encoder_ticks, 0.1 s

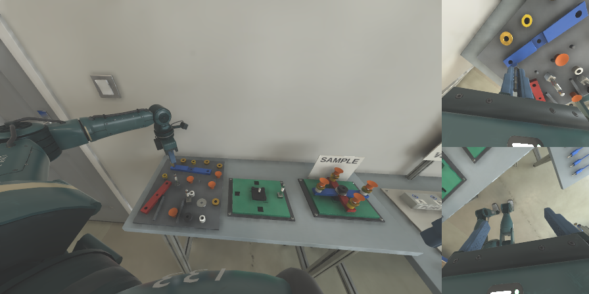R joints 108 71 -83 126 -70 106 -121, 331 -279 258, 0 0 -100, 0 -100 0, 110. L joints 79 72 -85 93 86 -83 -13, 452 426 76, 2 0 -100, -57 -82 -1, 9. Torso joints 413. Base. Camera 108 36 505, 72 33 -61, 42 -91 0
3281,2851,1102,3482,1248,3249,668,110,2942,2865,1077,3108,3026,1103,1895,9,413,0,0,2048

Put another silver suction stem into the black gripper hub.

3281,2851,1102,3482,1248,3249,668,110,2945,2816,1094,3151,3016,1089,2008,0,413,0,0,2048
